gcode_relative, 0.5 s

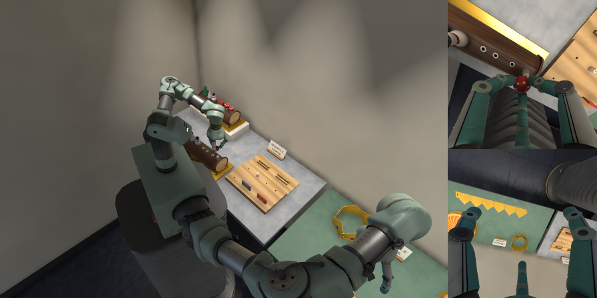R 388 -506 467, 0 0 -100, 0 100 0, 142, tips 0 -82 147, 71 41 147, -71 41 147. L 342 302 174, 0 1 -100, 98 -21 0, 27, tips 0 21 146, 19 -11 146, -19 -11 146. Base. Camera -54 -579 1193, 30 61 -73, 89 -45 -1

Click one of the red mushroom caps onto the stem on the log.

T1 G91 G1 X-0.7 Y0.4 Z0.3
T2 G91 G1 X-0.6 Y-1.8 Z-11.4 A-0.1 B-0.2 C0.0 S12.0
